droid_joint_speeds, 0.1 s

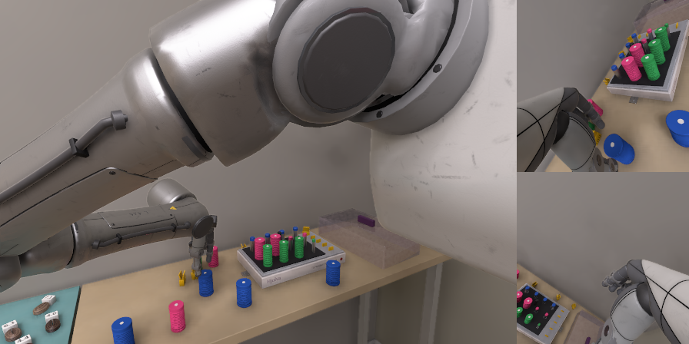R joints 91 72 -46 122 -95 99 -111, 485 -179 530, 0 0 -100, 100 0 0, 104, tips 9 -10 133, 25 112 135, 7 113 135, -11 113 131. L joints 29 59 -58 118 35 -47 34, 559 223 84, 0 0 -100, -81 58 0, 32, tips 13 -17 134, 16 -84 136, 7 -47 80, -11 -43 71. Torso joints 826. Base. Camera -109 379 466, 88 -42 -21, -43 -90 -2

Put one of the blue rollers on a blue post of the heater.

[0.00, 0.00, 0.00, 0.00, 0.00, 0.00, 0.00, 0.00, 0.000, 0.000, 0.000, 0.000, 0.000, 0.000, 0.000, 0.000, 0.000, 0.000, 0.000, 0.000, -0.08, -0.12, -0.03, -0.17, -0.11, 0.09, -0.04, 0.75, 0.000, 0.000, 0.000, 0.000, 0.000, 0.000, 0.000, 0.000, 0.000, 0.000, 0.000, 0.000, -0.001, 0.000, 0.000, 0.00]
